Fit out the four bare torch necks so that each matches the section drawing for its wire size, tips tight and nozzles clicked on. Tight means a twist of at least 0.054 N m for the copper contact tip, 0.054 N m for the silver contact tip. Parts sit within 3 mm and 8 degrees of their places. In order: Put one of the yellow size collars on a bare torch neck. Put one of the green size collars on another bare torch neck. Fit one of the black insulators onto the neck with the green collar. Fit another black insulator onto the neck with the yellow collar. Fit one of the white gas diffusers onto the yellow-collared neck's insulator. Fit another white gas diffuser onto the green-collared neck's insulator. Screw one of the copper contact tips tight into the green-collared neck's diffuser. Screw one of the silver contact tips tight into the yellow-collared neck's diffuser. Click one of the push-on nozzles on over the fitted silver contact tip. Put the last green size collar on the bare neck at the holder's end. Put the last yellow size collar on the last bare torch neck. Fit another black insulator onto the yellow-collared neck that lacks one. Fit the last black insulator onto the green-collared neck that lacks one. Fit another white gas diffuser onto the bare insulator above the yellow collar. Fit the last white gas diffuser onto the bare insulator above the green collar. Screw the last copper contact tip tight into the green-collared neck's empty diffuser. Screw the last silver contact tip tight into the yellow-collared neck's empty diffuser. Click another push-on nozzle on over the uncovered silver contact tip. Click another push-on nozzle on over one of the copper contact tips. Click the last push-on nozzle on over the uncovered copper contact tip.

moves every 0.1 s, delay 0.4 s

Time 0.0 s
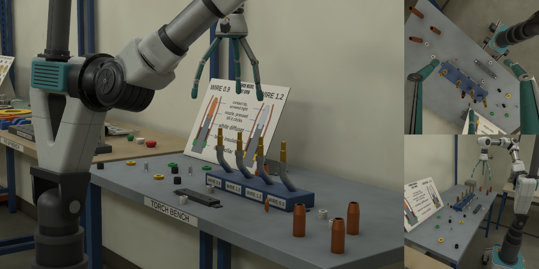C510 R520547674500600500429500570175t500404700i583548700m417548700e523475585

R498499500
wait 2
R499500500e502498498
Re502495498
Re502491498
R498500500e503490499
Re503488499
Re503487499
Re503485499
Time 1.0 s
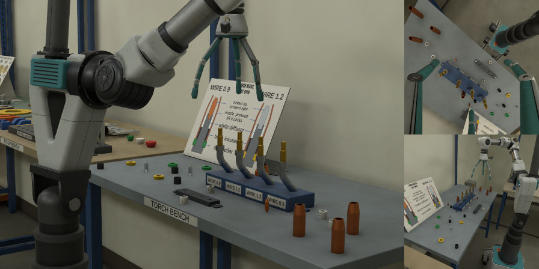C510 R520548674500600500429500570175t500404700i583548700m417548700e523474585

Re504484499
Re504483500
Re505483500
Re505482501
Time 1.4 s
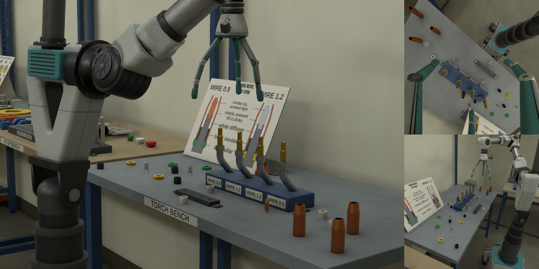C510 R520548674500600500429500570175t500404700i583548700m417548700e524468586

Re505481501
Re505481502
Re505482502
R498499500e506483502
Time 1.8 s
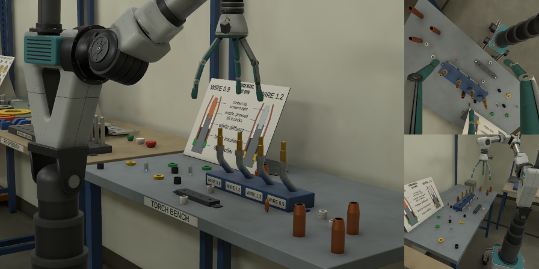C510 R520548674500600500429500570175t500404700i583548700m417548700e525461587

Re506483502
Re506483502
Re505485502
R498498500e505488501
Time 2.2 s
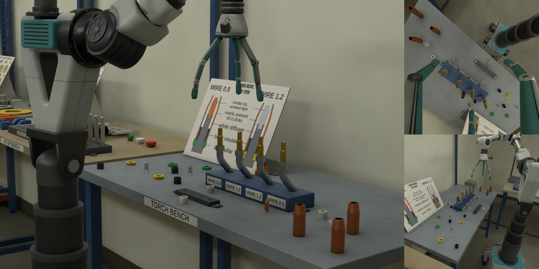C510 R520548674500600500429500570175t500404700i583548700m417548700e526453589

R498498500e504491500
Re504493499
hold
Re502498498
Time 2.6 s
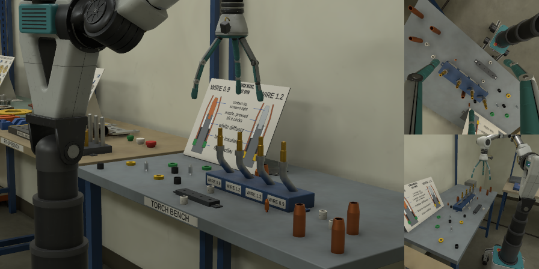C510 R520548674500600500429500570175t500404700i583548700m417548700e528446591

hold
hold
hold
hold
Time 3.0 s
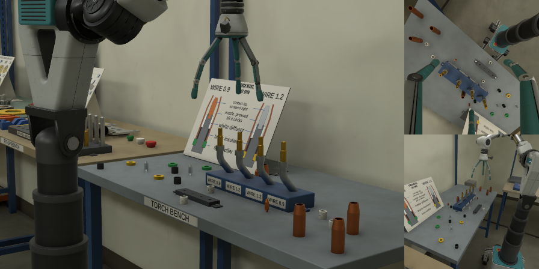C510 R520548674500600500429500570175t500404700i583548700m417548700e529443592

hold
R500497499
R502497498
R505496495501501499500
R507495493
R510493491502502499500e497505481
R512493489502502499500e495504478
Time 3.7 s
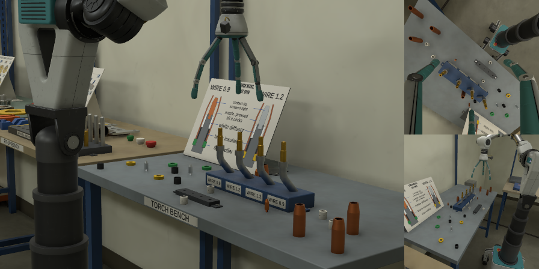C510 R520547674500600500429500570175t500404700i583548700m417548700e529442592

R514492487502502499500e494505475
R516492485502502499500e494508472
R517491483503502499500e493511469
R517492481503502499500e493514467
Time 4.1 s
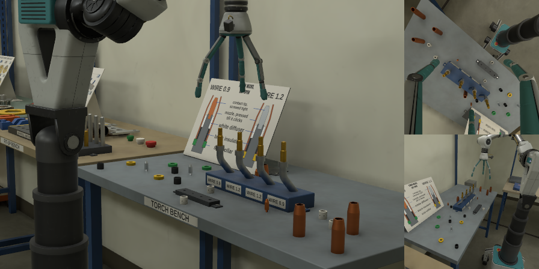C510 R523546672500600501430499571175t500404700i583548700m417548700e528443588

R516493480504502500500e493517465
R516494480504501501500e493520465
R515495480505501501500e492523465
R513497480505500501500e492527465
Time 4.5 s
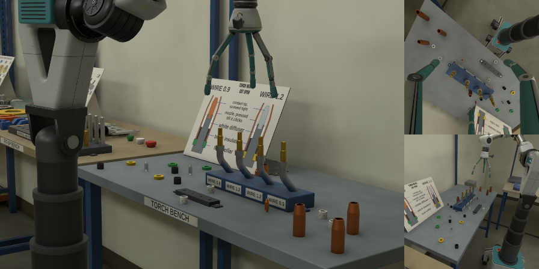C510 R530544667501600505432497573175t500404700i583548700m417548700e526445579

R511499481505499502500e494531466
R509502484506498502500e495535469
R507504487506497503500e496538470
R504507491507495503500
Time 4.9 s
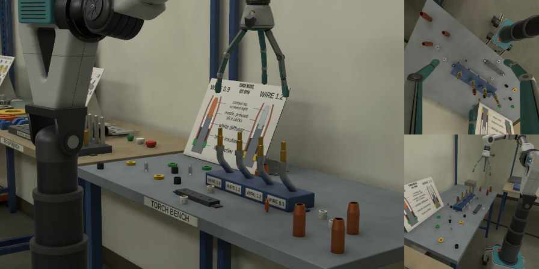C510 R536542660500599510433493574175t500404700i583548700m417548700e523451567

R501508495507494504500
R498510500507492504500e503547484
R495511505507490504500e505549488
R492512511508488504500e508549496
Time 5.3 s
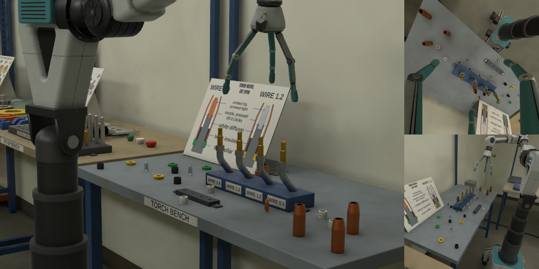C510 R540542654497598518432485572175t500404700i583548700m417548700e521462556

R490511516508486503500e510548501
R488510521508485503500e513544507
R486509526508483502500e514539513
R483508529507481501500e516534518
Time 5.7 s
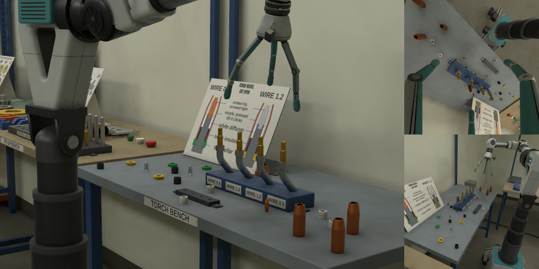C510 R540546654490596527427475563175t500404700i583548700m417548700e522478550

R481506532506479500500e519529525
R479504534506478499500e519524528
R478502536506477498500e520520533
R477500536505477497500e520514535
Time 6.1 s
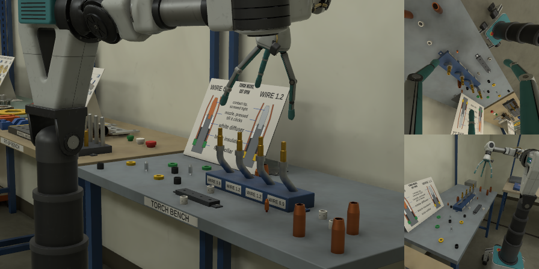C510 R536550661480592534418466546175t500404700i583548700m417548700e526496552

R476497535504477495500e520507538
R477496533503476494500e519503539
R477495532502476493500e518499539
R478494530501476492500e517494540
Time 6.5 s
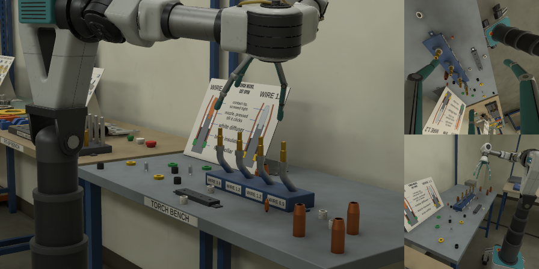C510 R528552672472590534409464520175t500404700i583548700m417548700e534507563

R479493527500477491500e515489539
R481492524500478491500e513483537
R483492521499479490500e511481536
R486492519498480490500e509477535
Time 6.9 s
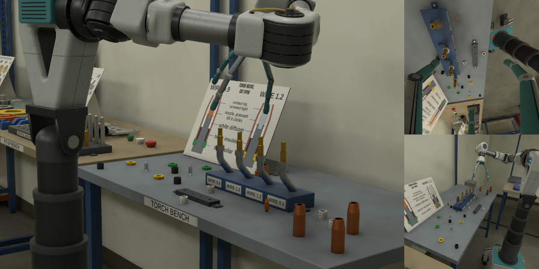C510 R520552684468590529405469490175t500404700i583548700m417548700e541509578

R488491517498481489500e507477532
R490491514497482489500e504475530
R492492511497484489500e503476527
R494491510497485490500
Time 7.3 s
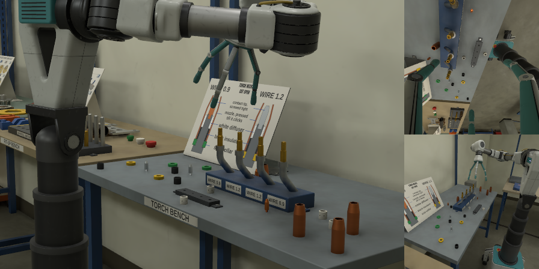C510 R514550693471594520409480464175t500404700i583548700m417548700e547504594

R495494508496487490500e500475521
R497493507496488490500e499475519
R498492505497490491500e497475516
R498493504497492492500e498481511
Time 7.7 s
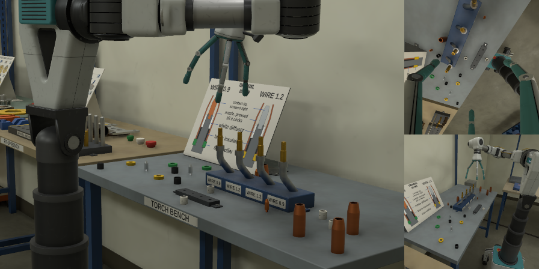C510 R512547698481597511417490445175t500404700i583548700m417548700e549495607

R499493503497493493500e498483509
R500494502498494494500e498486506
R500495502498496496500e498489504
R499497501499497497500e499494501
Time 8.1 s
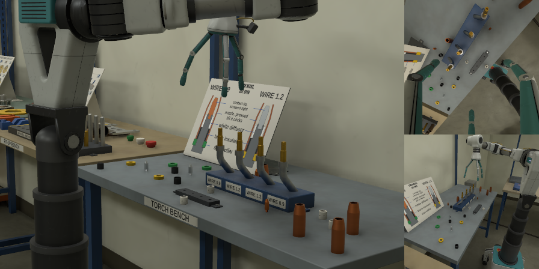C510 R512545700491600504426496433175t500404700i583548700m417548700e548486615

R499498501499498498500
hold
hold
hold
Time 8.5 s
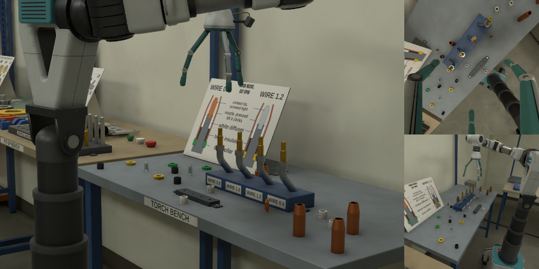C510 R512544700498600501431499428175t500404700i583548700m417548700e548480619

hold
R498498500
R497498500
hold
R497498500
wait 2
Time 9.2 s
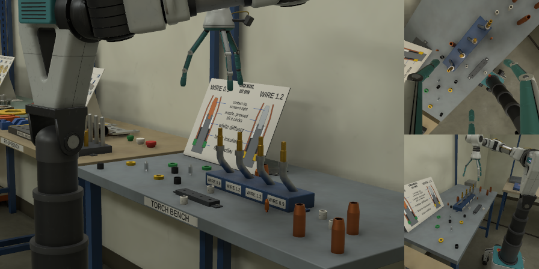C510 R513543701500600500432500426175t500404700i583548700m417548700e547479620

R497500500
R495503503t500506500i495497500m505497500
R491509508500499500500t500512500i490494500m510494500
R486518516500498500500t500512500i490494500m510494500
R481526523500497500500t500511500i491495500m509495500
R475534529500495500500t500511500i490495500m510495500
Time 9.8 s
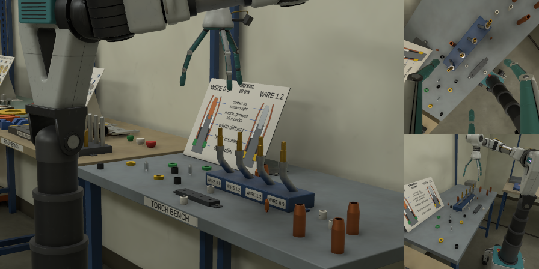C510 R512543701500600500432500426175t500404700i583548700m417548700e547479620

R470539533500493500500t500511500i490495500m510495500
R468543535501492499500t500511500i491495500m509495500e493516542
R468544537501492499500t500511500i491494500m509494500
R468544537501491500500t500511500i491494500m509494500
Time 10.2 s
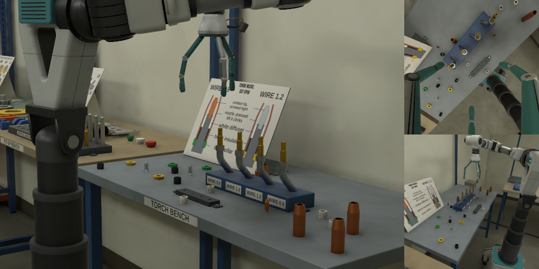C510 R508549705500600500434500425151t500418700i571541700m429541700e547481626

R468544536501491500500t500511500i490494500m510494500
R468545536501490500500t500511500i490494500m510494500
R468545536501490500500t500511500i490494500m510494500
R468545536501490500500t500512500i490494500m510494500
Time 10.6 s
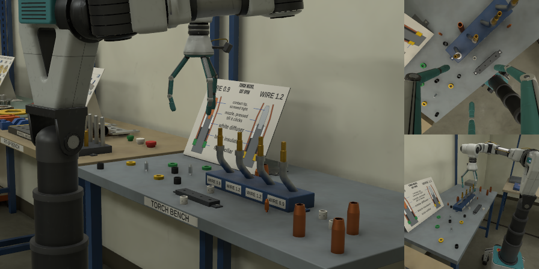C510 R498564718500600499441500419123t500433700i559534700m441534700e544486643

R468545536501491500500t500512500i490494500m510494500
R469545535501492500500t500512500i490494500m510494500
R470544533501493500500t500512500i489494500m511494500
R473541530501494500500t500512500i489494500m511494500
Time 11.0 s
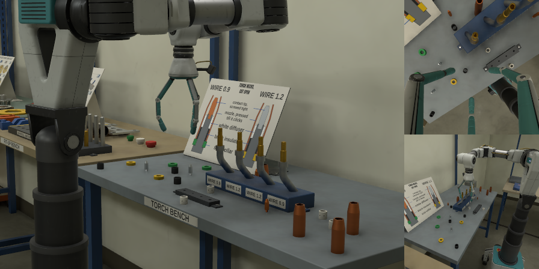C510 R487580731500600499451499413093t500448700i546526700m454526700e538495660

R477537526501495500500t500506500i490495500m510495500
R482532520501496500500t500505500i495497500m505497500
R487527514501497499500t500505499i496498499m504498499
R492520508t500512497i488493496m512493496
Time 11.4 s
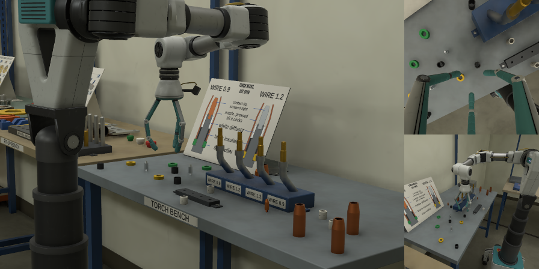C510 R477597743500600499460499408062t500464700i533519700m467519700e528506674

R496514504t500499500i499500500m501500500
R498507501501500500500t500496501
R499503499
hold
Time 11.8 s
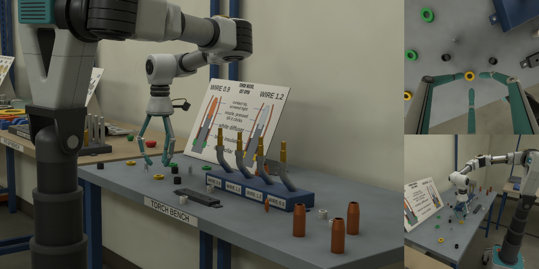C510 R470609751500600499465499406043t500473700i524514700m476514700e520513682

Ri501500500m499500500
hold
hold
R499504500
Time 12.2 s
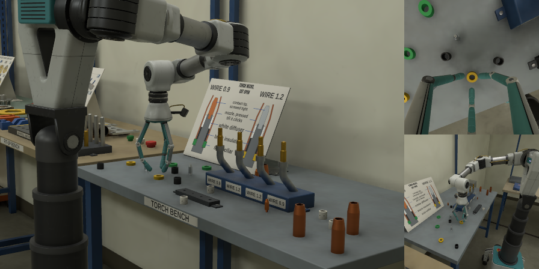C510 R469613752500600500466500406040t500473699i523514699m477514700e518516683

R499509499
R499512499
R499511500
R499509500
R498507500
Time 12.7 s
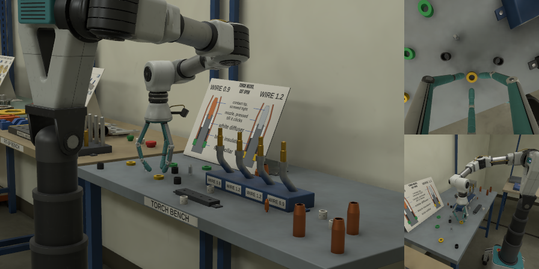C510 R469614752500600500466500406042t500473700i524514700m476514700e518516682

R499504500
hold
R499500500
Rt500503500i497499500m503499500
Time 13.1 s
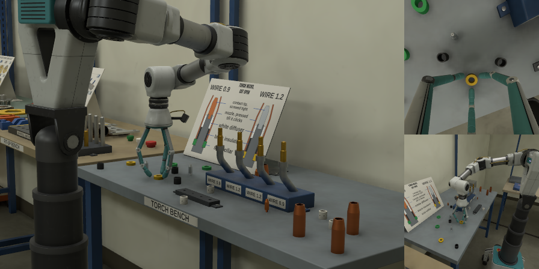C510 R469618752500600500466500406042t500473700i524514700m476514700e518518682

Rt500505500i496497500m504497500
Rt500505500i496497500m504497500
Rt500505500i496497500m504497500
Rt500505500i495498500m505498500
Rt500505500i495498500m505498500
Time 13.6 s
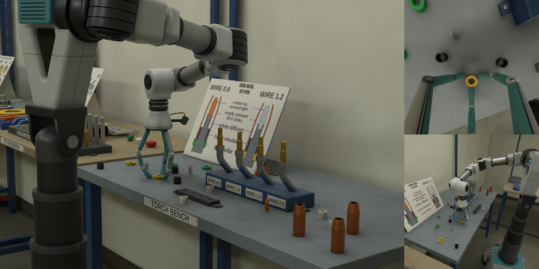C510 R469619752500600500466500406041t500474700i523513700m477513700e517519682

Rt500504499i494497498m506497498
Rt500510497i486492495m513492495
Rt500515494i479488491m521487491
Rt500516494i479488491m521488491
hold
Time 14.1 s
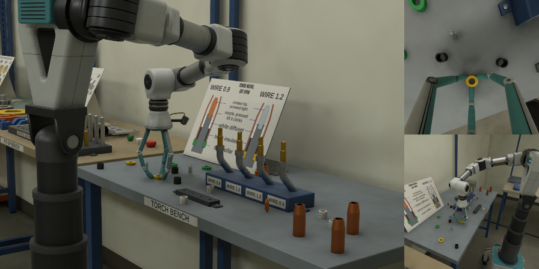C510 R469619752500600500466500406029t500480700i519511700m481511700e517519682

Rt500514495m522488491
Ri479489492
hold
hold
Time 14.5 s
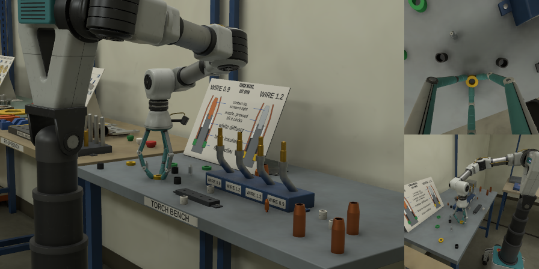C510 R469619752500600500466500406026t500482699i517509699m482510699e517519682

R499491500
R500482499
R502466497i478490492
R506455493e514472493
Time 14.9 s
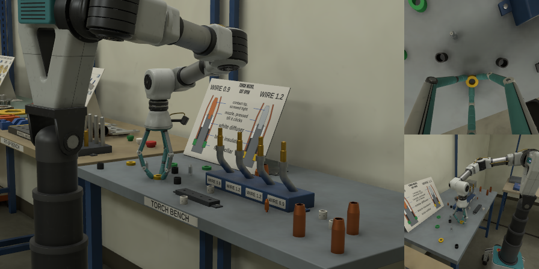C510 R469619752500600500466500406026t500482698i517509699m482510699e517519682

R514445487
R521441480
R530443473
R537448467
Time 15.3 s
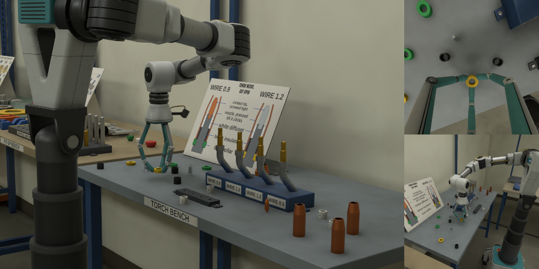C510 R470612751500600500466500406026t500482698i517509699m482510699e519516682

R543456462
R546463459
R548469457i478491492
R549473456
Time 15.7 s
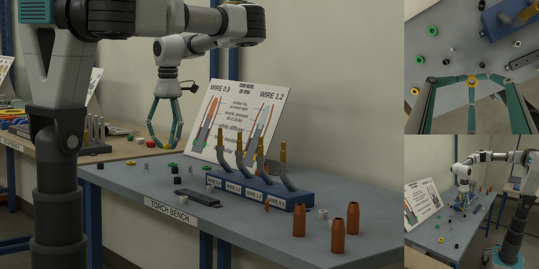C510 R479592744500600501466501406026t500482698i517510699m482510699e528503674

R550476455t500513497
R551477455
R551478455
R551479455
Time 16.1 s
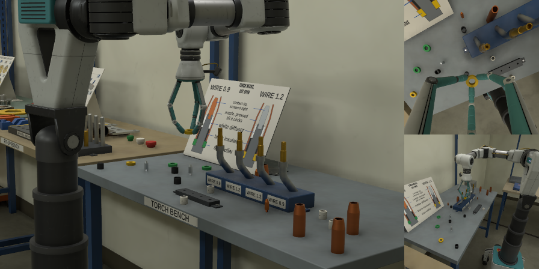C510 R496579730500600501466501406026t500483698i517510699m482510699e540495656

R551480455e507491437
R550483455e503492441
R547488458e500495447
R542494463
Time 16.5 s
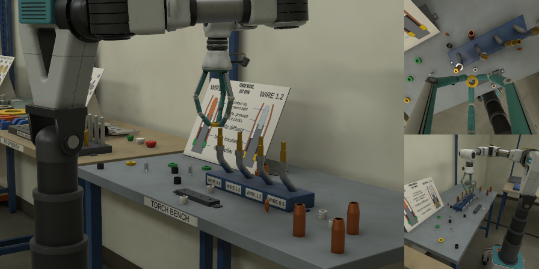C510 R515571713500600501466501406026t500482699i517510699m482510699e547492634

R533503471t500513496m523489492
R524510478
R513514487
R505513495
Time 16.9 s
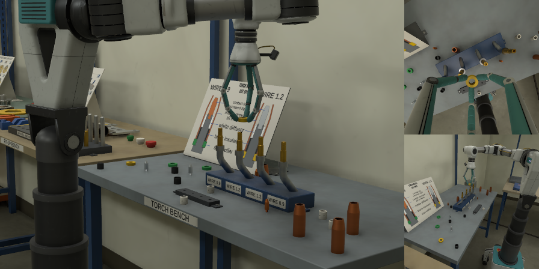C510 R533566698500600501466500406026t500482699i517510699m482510699e549489612

R500508499
hold
hold
Rm523490491
